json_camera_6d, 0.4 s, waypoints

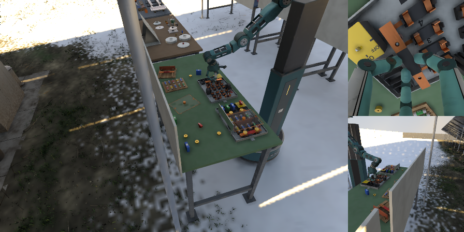R 328 -305 1705, 10 76 65, -72 50 -48, 21, tips 0 -16 150, 21 12 153, -13 8 149. Base. Camera 1890, -9 -72 -69
{"arm": {"position": [0.328, -0.305, 1.705], "rotation": [0.687, 0.416, -0.596, -0.720, 0.503, -0.478], "gripper": 0.021, "thumb": [0.000, -0.016, 0.150], "index": [0.021, 0.012, 0.153], "middle": [-0.013, 0.008, 0.149]}, "base": [0.000, 0.000, 0.000]}

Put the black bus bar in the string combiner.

{"arm": {"position": [0.329, -0.301, 1.709], "rotation": [0.687, 0.417, -0.596, -0.720, 0.503, -0.478], "gripper": 0.007, "thumb": [0.000, -0.017, 0.150], "index": [0.012, 0.007, 0.149], "middle": [-0.013, 0.007, 0.149]}, "base": [0.000, 0.000, 0.000]}
